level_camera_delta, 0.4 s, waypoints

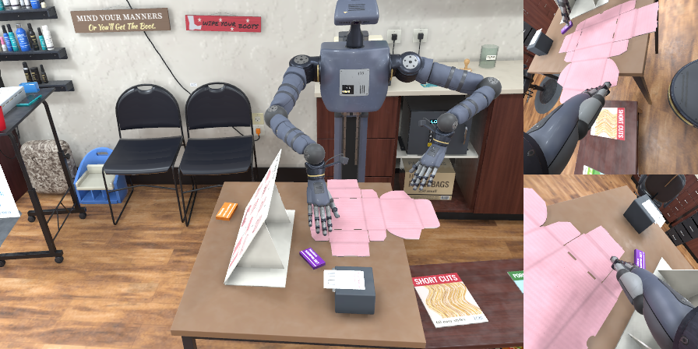R 151 973 1405, -2 96 28, 9 28 -96, 28, tips 55 104 74, 26 141 100, 5 153 102, -18 145 97, -39 120 89. L 604 975 1629, 22 96 17, 76 -28 58, 28, tips 55 -104 74, 27 -141 100, 4 -153 102, -18 -145 97, -39 -122 85. Base. Camera 1828, -3 49 87, 100 6 0

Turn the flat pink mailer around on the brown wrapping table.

R500517501499500500501t500500500i501501498m500500500r500500500l500502497 L499514500500500500499t501500500i500500499m500500500r500500500l500499500 B500500500
